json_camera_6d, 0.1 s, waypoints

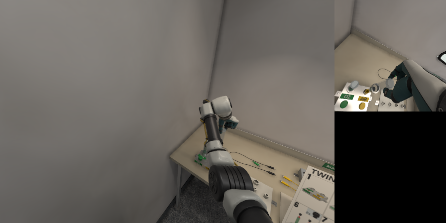R 321 108 704, 0 87 49, 82 -28 49, 13, tips 15 27 124, 15 65 125, 7 45 63, -10 43 56, -22 42 51. Base. Camera 719, 0 -87 -49
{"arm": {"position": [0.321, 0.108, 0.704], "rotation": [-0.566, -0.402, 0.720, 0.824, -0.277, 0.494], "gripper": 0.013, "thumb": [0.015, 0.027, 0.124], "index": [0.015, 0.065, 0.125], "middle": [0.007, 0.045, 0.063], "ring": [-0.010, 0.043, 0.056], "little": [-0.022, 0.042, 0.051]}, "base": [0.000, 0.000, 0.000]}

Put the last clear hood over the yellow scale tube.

{"arm": {"position": [0.323, 0.111, 0.707], "rotation": [-0.565, -0.406, 0.719, 0.825, -0.278, 0.491], "gripper": 0.000, "thumb": [0.017, 0.042, 0.119], "index": [0.018, 0.049, 0.120], "middle": [0.007, 0.045, 0.063], "ring": [-0.010, 0.043, 0.056], "little": [-0.021, 0.041, 0.052]}, "base": [0.000, 0.000, 0.001]}
